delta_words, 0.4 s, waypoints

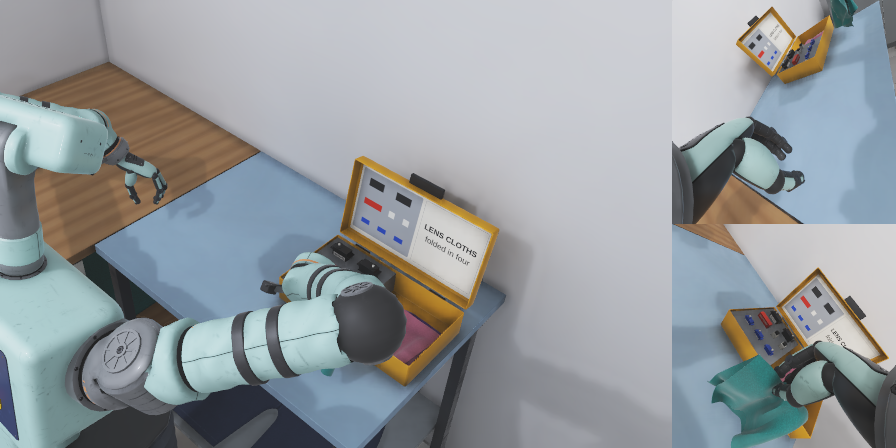R 35 957 860, -1 100 0, 43 0 90, 0, tips 11 36 103, 23 41 104, 3 46 105. L -364 998 1215, 1 100 -8, -99 0 -16, 26, tips 13 -20 105, 18 -59 105, 4 -59 105. Base. Camera 1910, 4 65 76, 100 -6 0

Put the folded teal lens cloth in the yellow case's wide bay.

R right 67 down 18 near 36 cw 15t505520490i494489494m501491496 L right 0 tipaway 0t500500500i500500500m500499500 B500500500
